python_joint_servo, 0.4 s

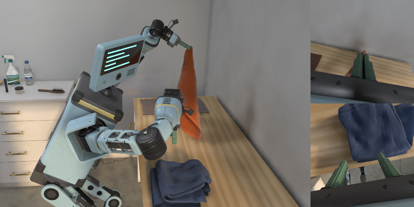R joints 137 45 -83 113 107 -103 71, 442 -195 1063, 5 -1 -100, 0 -100 1, 69. L joints 158 35 -72 82 -108 93 -136, 582 226 1402, 86 1 -50, 1 -100 0, 3. Torso joints 376. Base. Camera 213 -1469 1772, 10 92 -38, 99 -10 1
right.servo_j([2.399, 0.785, -1.441, 1.980, 1.874, -1.795, 1.241])
right.gripper.move(0.069)
left.servo_j([2.763, 0.607, -1.260, 1.438, -1.879, 1.630, -2.365])
left.gripper.move(0.003)
torso.move(0.376)
base.move(0.000, 0.000, 0.000)

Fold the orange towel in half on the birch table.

right.servo_j([2.398, 0.788, -1.441, 1.980, 1.873, -1.794, 1.239])
right.gripper.move(0.070)
left.servo_j([2.764, 0.604, -1.261, 1.437, -1.881, 1.630, -2.364])
base.move(-0.027, 0.039, 0.001)
